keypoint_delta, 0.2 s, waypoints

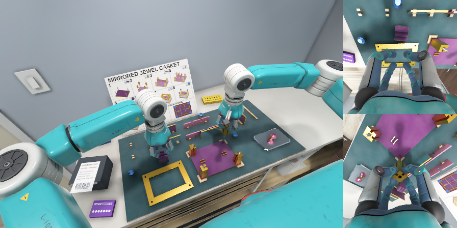R 179 472 416, 0 100 1, -32 -1 95, 16, tips 0 -14 122, 15 0 122, 0 15 123, -15 0 123. L -81 477 323, -1 100 0, 44 0 90, 26, tips 0 20 123, 19 0 123, 0 -19 123, -19 0 123. Base. Camera 611, -6 68 73, 100 9 0

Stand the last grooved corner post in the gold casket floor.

R500502500495501514504501486t500513492i481500489m500481489r519500489 L500500500t500500500i500500500m500500500r500500500 B500500500
